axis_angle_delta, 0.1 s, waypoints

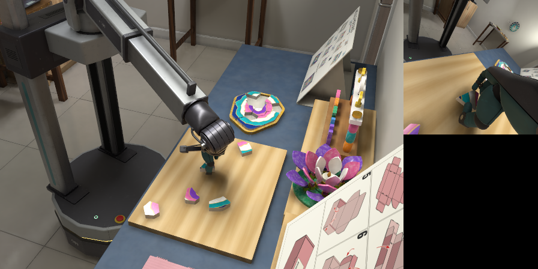R 673 -193 848, 0 0 -100, -60 80 0, 12, tips 17 24 105, 17 71 105, 7 31 73, -9 29 66, -17 31 57. Base. Camera 1160 -957 1682, -44 65 -62, 83 56 0

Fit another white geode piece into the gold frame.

position: -1.3 7.0 1.0; rotation: -0.01 0.00 -1.00 13.6; gripper: 0.0; thumb: 0.0 0.7 -0.2; index: 0.1 -0.8 -0.3; middle: 0.0 0.1 -0.1; ring: 0.0 0.0 -0.3; little: 0.0 0.0 -0.1
base: 0.0 0.0 0.0
